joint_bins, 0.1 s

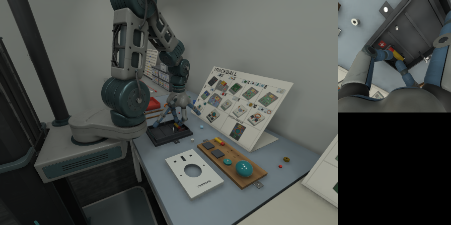R joints 41 -65 7 136 0 37 -68, 430 2 849, 0 0 -100, -3 100 1, 15, tips 0 -18 155, 122 0 140, 0 16 154, -123 0 139. Torso joints 552. Base. Camera 118 -572 1224, 37 81 -45, 90 -43 -2

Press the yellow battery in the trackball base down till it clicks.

128 128 128 128 128 128 128 40 128 128 128 128 128 128 128 128 128 128 128 128 128 128 128 128
